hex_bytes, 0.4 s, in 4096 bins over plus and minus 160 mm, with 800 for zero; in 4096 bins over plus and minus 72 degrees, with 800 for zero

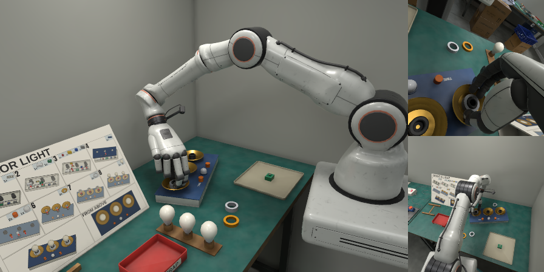R -105 530 921, 1 100 0, 48 -1 -87, 37, tips 21 36 176, 33 96 178, 9 94 178, -14 57 94, -30 55 85. Base. Camera 594, 0 37 93, 100 1 0

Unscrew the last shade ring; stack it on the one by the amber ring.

80280781E800800800C3580381D7FB8017B47FC8007F77FA8008007F3800800800800800800
